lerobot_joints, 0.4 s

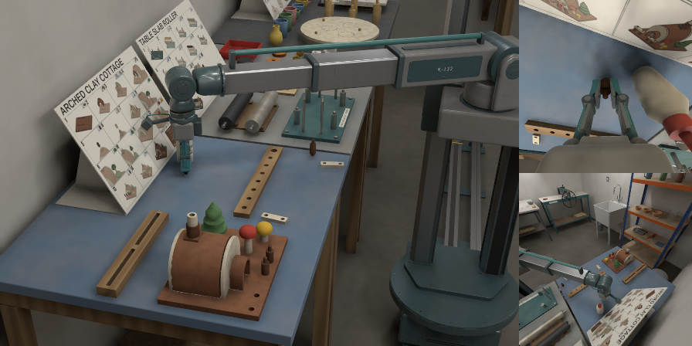R joints 59 92 210 210 0 -92 11, 503 -755 31, 0 0 -100, -94 -34 0, 15. Torso joints 592. Base. Camera 1973 -141 942, -83 -23 -51, -27 96 0
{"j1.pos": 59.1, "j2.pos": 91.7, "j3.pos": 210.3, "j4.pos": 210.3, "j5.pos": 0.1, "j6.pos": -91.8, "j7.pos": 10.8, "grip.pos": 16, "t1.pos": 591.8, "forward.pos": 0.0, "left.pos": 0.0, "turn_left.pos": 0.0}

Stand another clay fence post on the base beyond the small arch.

{"j1.pos": 58.7, "j2.pos": 94.9, "j3.pos": 211.5, "j4.pos": 211.5, "j5.pos": 0.1, "j6.pos": -95.0, "j7.pos": 11.1, "grip.pos": 0, "t1.pos": 591.9, "forward.pos": 0.0, "left.pos": 0.0, "turn_left.pos": 0.0}
